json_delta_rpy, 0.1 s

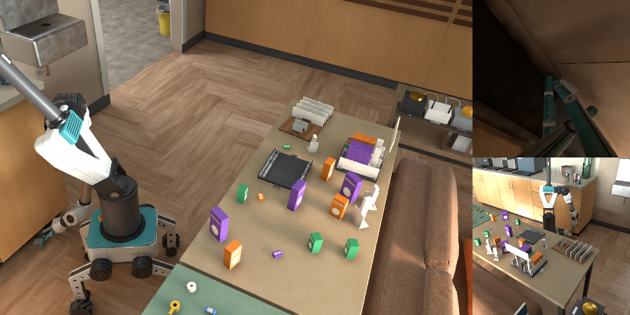R 495 -292 17, 74 -16 -66, 3 98 -20, 49, tips 0 79 173, -4 7 213, -2 -5 213. Base. Camera -242 1216 1781, -15 -76 -63, -99 13 8

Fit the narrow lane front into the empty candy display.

{"arm": {"position": {"x": -1.8, "y": 4.8, "z": 0.3}, "rotation": {"roll": 0.1, "pitch": 0.9, "yaw": -0.1}, "grip": 0.26}}
